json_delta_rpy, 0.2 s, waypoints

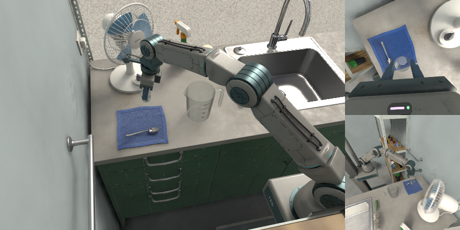R 532 -529 165, 17 -6 -98, -28 -96 1, 43. Camera 581 238 948, -13 -62 -77, -98 19 0

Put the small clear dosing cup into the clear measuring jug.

{"arm": {"position": {"x": -50.8, "y": 3.7, "z": 26.9}, "rotation": {"roll": 0.9, "pitch": 1.9, "yaw": 0.5}, "grip": 0.37}}
